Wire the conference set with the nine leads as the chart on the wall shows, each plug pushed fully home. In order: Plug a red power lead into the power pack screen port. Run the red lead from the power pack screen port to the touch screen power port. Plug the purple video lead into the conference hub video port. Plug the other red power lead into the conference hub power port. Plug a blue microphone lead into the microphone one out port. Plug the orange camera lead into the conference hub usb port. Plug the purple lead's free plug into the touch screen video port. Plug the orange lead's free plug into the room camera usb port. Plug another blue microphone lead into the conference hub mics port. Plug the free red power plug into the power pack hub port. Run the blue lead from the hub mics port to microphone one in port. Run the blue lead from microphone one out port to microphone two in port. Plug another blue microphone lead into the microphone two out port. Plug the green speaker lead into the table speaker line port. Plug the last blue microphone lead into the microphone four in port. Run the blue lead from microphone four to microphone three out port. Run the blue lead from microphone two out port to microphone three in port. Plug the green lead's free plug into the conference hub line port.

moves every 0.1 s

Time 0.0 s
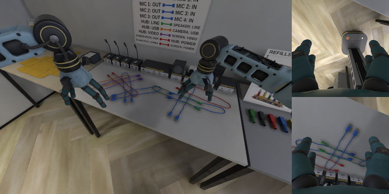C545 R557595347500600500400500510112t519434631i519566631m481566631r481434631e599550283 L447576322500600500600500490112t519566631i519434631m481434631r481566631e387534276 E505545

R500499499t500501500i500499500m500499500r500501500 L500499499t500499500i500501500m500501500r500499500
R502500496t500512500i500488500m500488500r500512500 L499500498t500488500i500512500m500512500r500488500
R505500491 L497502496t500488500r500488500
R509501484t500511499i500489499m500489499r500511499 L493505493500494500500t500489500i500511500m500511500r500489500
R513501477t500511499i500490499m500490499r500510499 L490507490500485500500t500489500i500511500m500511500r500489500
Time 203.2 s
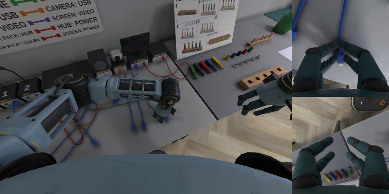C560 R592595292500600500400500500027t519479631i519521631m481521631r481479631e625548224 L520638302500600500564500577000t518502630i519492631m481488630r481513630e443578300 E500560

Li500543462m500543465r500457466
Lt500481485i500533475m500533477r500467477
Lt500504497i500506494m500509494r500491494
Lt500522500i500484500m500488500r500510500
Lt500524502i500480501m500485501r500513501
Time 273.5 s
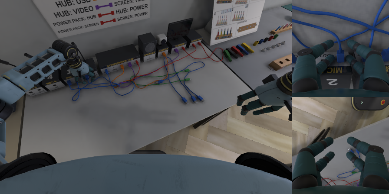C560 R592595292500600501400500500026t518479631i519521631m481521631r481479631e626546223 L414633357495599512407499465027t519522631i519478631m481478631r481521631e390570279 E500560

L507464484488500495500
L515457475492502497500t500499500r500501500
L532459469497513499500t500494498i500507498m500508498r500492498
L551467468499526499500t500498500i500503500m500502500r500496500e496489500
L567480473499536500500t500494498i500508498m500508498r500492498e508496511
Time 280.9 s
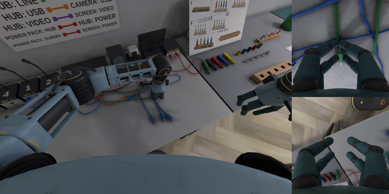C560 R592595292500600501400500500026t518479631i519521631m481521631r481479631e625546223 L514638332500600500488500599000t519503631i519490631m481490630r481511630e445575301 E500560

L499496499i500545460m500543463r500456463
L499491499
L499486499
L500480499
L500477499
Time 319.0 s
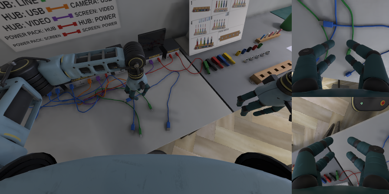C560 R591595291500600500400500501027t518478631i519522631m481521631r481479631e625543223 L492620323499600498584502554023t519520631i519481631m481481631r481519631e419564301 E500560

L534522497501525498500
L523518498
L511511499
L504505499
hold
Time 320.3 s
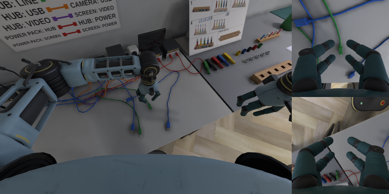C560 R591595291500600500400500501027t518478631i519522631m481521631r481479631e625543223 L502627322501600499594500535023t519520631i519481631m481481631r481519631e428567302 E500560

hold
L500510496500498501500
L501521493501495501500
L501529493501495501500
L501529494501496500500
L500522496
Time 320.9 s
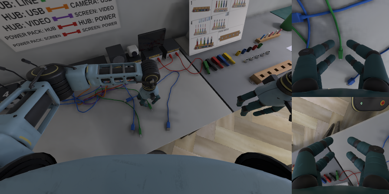C560 R591595291500600500400500501027t518478631i519522631m481521631r481479631e625543223 L503635320499600500592501539023t519520631i519481631m481481631r481519631e429571301 E500560

L500514498t500495500i500505500m500505500r500495500
hold
Lt500495500i500505500m500505500r500495500
Lt500495500i500505500m500505500r500495500
Lt500495500i500505500m500505500r500495500
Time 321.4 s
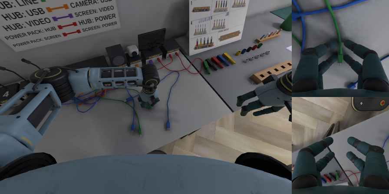C560 R591595291500600500400500501027t518478631i519522631m481521631r481479631e625543223 L503639320500600500592500540011t519514631i519486631m481487631r481514631e430572301 E500560

Lt500495500i500505500m500505500r500495500
Lt500495500i500505500m500499500r500500499
Lt500495500i500505500m500499500r500500499
Lt500494500i500505500
L499499499t500493499i500506499
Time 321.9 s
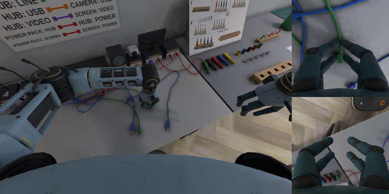C560 R591595292500600500400500501027t518478631i519522631m481521631r481479631e625543223 L503639320500600500592500540002t519508632i519490632m481486632r481514631e430572301 E500560

L498497499t500491496i500512495m500512496r500490497
L498492499t500478487i500531480m500531483r500471484
L499486499t500468477i500544463m500543467r500458469
L499480499t500465473i500546457m500545460r500456462
L499477499t500466474m500544461r500456463
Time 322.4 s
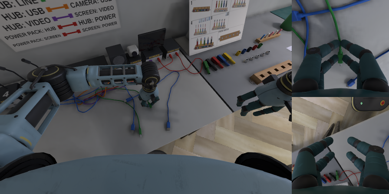C560 R591595291500600500400500501027t518478631i519522631m481521631r481479631e625543223 L503635320500600500592500540000t519507632i519492631m481490631r481511630e429571301 E500560

L499479499i500545458
L499483500
L499490499
hold
hold
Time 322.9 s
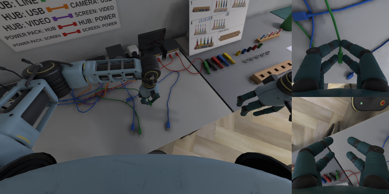C560 R591595291500600500400500501027t518478631i519522631m481521631r481479631e625543223 L503628320500600500592500540000t519507632i519492631m481490631r481511630e428568302 E500560

hold
L499493500500493500500
L498487501500485500500
L494479506500473500500
L489475511500464500500
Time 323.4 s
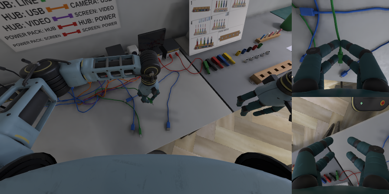C560 R591595291500600500400500501027t518478631i519522631m481521631r481479631e625543223 L502625320500600500585500553000t519506631i519492631m481490631r481511630e428567302 E500560

L482477519500456500500
L479483527500451500500
L486491533500448500500
L498498535500447500500
L511502535500447500500
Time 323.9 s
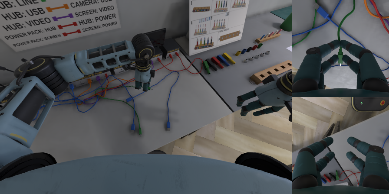C560 R591595291500600500400500501027t518478631i519522631m481521631r481479631e625543223 L497618334500600499521501598000t518506631i519493631m481490631r481511630e427565303 E500560

L516503533501447500500
L506500532501447500500
L489497532501447500500t500468476
L473495531501447500500
L465495527501447500500
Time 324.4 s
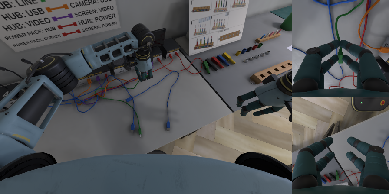C560 R591595291500600500400500501027t518478631i519522631m481521631r481479631e625543223 L495618348500600499444501583000t518506631i519493631m481490631r481511630e433565304 E500560

L460498520501447500500
L457501513501447500500
L456507506501447500500
L457512502500447500500
L461520504500447500500
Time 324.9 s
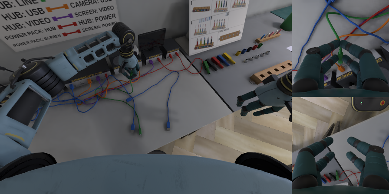C560 R591595291500600500400500501027t518478631i519522631m481521631r481479631e625543223 L479620353501600500403500526000t518505631i519493631m481490631r481511630e422567301 E500560

L466525510500448500500
L474527516500455501500
L481525518500466500500
L487520515500478500500
L491514511500488500500i500544459
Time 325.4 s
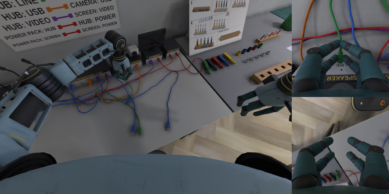C560 R591595291500600500400500501027t518478631i519522631m481521631r481479631e625543223 L468631359500600500407500464000t518504630i519494631m481490631r481511630e421572299 E500560

L495508506i500543460
L498503503501498500500
hold
hold
hold
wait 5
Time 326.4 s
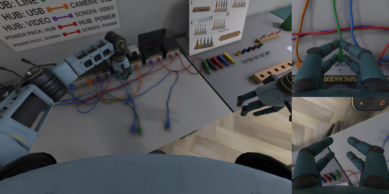C560 R591595291500600500400500501027t518478631i519522631m481521631r481479631e625543223 L467632361500600500408500461000t518504630i519494631m481490631r481511630e422572299 E500560

L498500501503501501500
L498500503505501502500
L497500504505501502500
L497500504504501502500
L497500504
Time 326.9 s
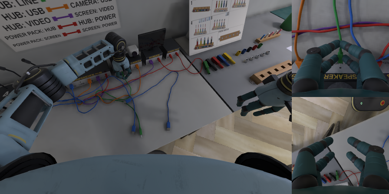C560 R591595291500600500400500501027t518478631i519522631m481521631r481479631e625543223 L467633363498600505408500462000t517504630i519494631m481490631r481511630e421572299 E500560

L497500505
L497500505
L496499505
L496499505
L496499505
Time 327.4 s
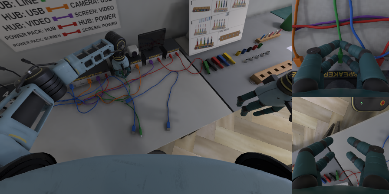C560 R591595291500600500400500501027t518478631i519522631m481521631r481479631e625543223 L466633365497600506407500462000t517504630i519494631m481490631r481511630e422572300 E500560

L496500505
L496500506501500500500
L496500507
L496499507
L495500508
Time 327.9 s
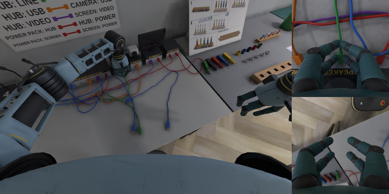C560 R591595292500600500400500501027t518478631i519522631m481521631r481479631e625543224 L465633367497600506407500462000t517504630i519494631m481490631r481511630e424571301 E500560

L495500509
hold
hold
hold
hold
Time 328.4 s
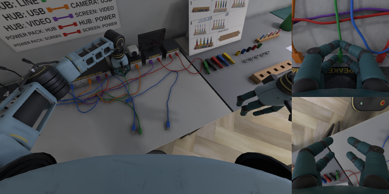C560 R591595292500600500400500501027t518478631i519522631m481521631r481479631e625543224 L464632369497600506407500462000t517504630i519494631m481490631r481511630e425571302 E500560

R491501505500496500500 L497501504t501471479i500542462m500543463r500458465
R483503509499491500500 L497501503t501483488i500530478m500531478r500469479
R470506514499484500500 Lt501503498i500504495m500507495r500493495
R460508516500479500500 Lt501515501i500488500m500492500r500508500
R450510517500474500500 Lt501516502i500485501m500490501r500509501
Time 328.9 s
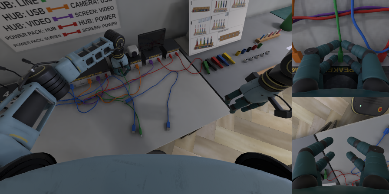C560 R581597296500600499402500481027t518478631i519522631m481521631r481479631e626545234 L464633369497600506407500462007t518513630i519489630m481486630r481515630e424571301 E500560

R444510516500471500500 L498499501500500500500t500515503i500484502m500490501r500509502
R441510515500469500500 L500489496497500498500t500505501i500493501m500495501r500504501
R440510514501468501500e483520568 L502476492494500497500t500502500i500497500m500497500r500503500
R439511515501468501500e475518569 L504462486
R439511515501468501500 L506453477496501499500
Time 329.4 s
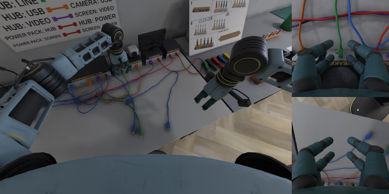C560 R556602303501600499421500439027t518478631i519522631m481521631r481479631e622554262 L465625366500600502407500462027t518522631i519479631m481479631r481521631e424569301 E500560

R439511516501469501500 L499450463498505500500
R440511516500469501500 L489453450499510500500
R439511517500469501500 L472462442499511500500t500499500
R439511517501468500500 L459472439499511500500
R440511517501468500500 L450480440498508500500
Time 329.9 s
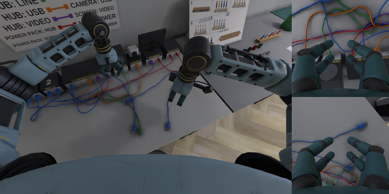C560 R530607311501600499457499410027t518478631i519522631m481521631r481479631e604561286 L457608345500600502403501475027t518521631i519478631m481478631r481522631e404565293 E500560

R441511517501468501500 L447484440498506500500
R441511518501468501500 L445486441498506500500
R441511518501468501500e446501527 L445487441498508500500
R442513518501469501500 L445487441498509500500e455474435
R443515518501469501500 L446487441498510501500
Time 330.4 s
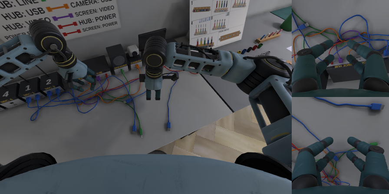C560 R505612319501600498504498400027t518478631i519522631m481521631r481479631e581562300 L434601320501600502401501485027t518521631i519478631m481478631r481522631e381559269 E500560

R445519518502469501500 L446486441498510501500
R447523517502469502500 L447486441498510500500
R453526515501472502500 L451487445498509500500
R461526513501477502500 L456488451498508500500
R471523510501485501500 L466491462
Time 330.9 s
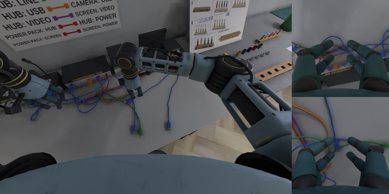C560 R484622326501600499544498410027t518478631i519522631m481521631r481479631e558565304 L412596298501600501400501499027t518521631i519478631m481478631r481522631e373543234 E500560

R481519508 L475493472
R490512505 L486496484
hold
L499499497
R501500500501500501500
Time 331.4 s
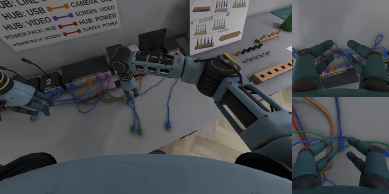C560 R480627327501600499547499412027t518478631i519522631m481521631r481479631e552566303 L407595292501600500400501500027t518521631i519478631m481478631r481522631e375539222 E500560

hold
hold
hold
R502499500 L502499499
R503499500
L502499498
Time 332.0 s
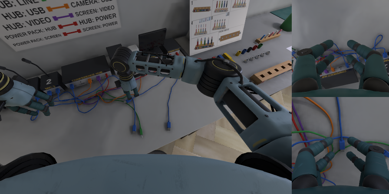C560 R480626327500600500547500412027t518478631i519522631m481521631r481479631e552567303 L407595292501600500400501500027t518521631i519478631m481478631r481522631e375539223 E500560

L502499498
hold
hold
hold
R503510498500498500500
R504521497500495500500
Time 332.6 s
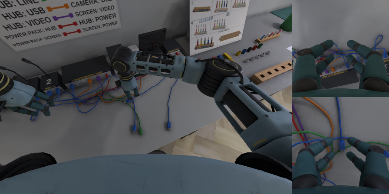C560 R480627328500600500547500412027t518478631i519522631m481521631r481479631e553567303 L407595292501600500400501500027t518521631i519478631m481478631r481522631e375539222 E500560

R504528497500494500500
R502528497
R502521498
R501514498t500505500i500496500m500495500r500505500
R501506499
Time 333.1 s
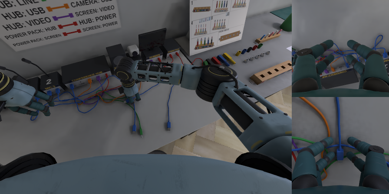C560 R481638327500600500552500415025t518479631i519521631m481521631r481480631e552571302 L407595292501600500400501500027t518521631i519478631m481478631r481522631e375539222 E500560

Rt500505500i500496500r500506500
Rt500505500i500496500m500495500r500505500
Rt500505500i500496500r500505500
Rt500505500i500496500m500495500r500506500
Rt500505500i500496500m500501500r500501499
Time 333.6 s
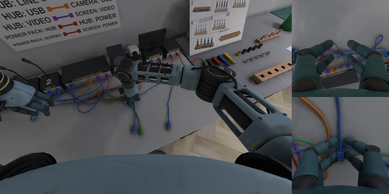C560 R481638327500600500552500415011t518488631i519515631m481515631r481486632e552572301 L407595292501600500400501500027t518521631i519478631m481478631r481522631e375539222 E500560

Rt500505500i500496500r500500499
Rt500505500i500496500m500500499
Rt500505500i500496500
Rt500505500i500496500m500499500
Rt500505500i500495500
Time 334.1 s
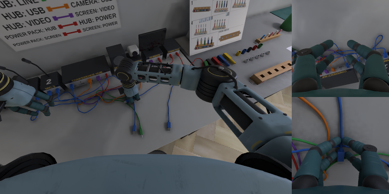C560 R481638327500600500552500415001t518494632i519511631m481516631r481485631e552572302 L407595292501600500400501500027t518521631i519478631m481478631r481522631e375539222 E500560

Rt500506500i500494500
Rt500504499i500493499
Rt500510495i500487494m500489496r500510496
Rt500523486i500468480m500470484r500530484
Rt500533476i500456464m500457469r500542469
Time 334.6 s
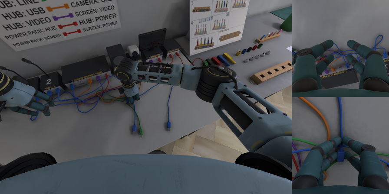C560 R481638327500600500552500415000t518495633i519510632m481514631r481488630e552572302 L407595292501600500400501500027t518521631i519478631m481478631r481522631e375539223 E500560

Rt500535472i500453457m500455463r500544463
Ri500454458r500543464
hold
Ri500455459
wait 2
R501498499t500534473
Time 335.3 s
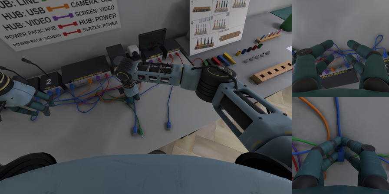C560 R481638327500600500552500415000t519496632i519508631m481514631r481489630e552572302 L407595292501600500400501500027t518521631i519478631m481478631r481522631e375539223 E500560

R501496499
R501491499
R501486499
R501480499
R501478499e502486504
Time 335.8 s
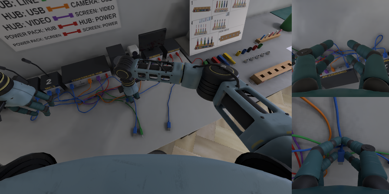C560 R481634327500600500552500415000t519496632i519508631m481514631r481489630e553570302 L407595292501600500400501500027t518521631i519478631m481478631r481522631e375539222 E500560

R501480499e501488503
R501485499
R501490499
hold
hold
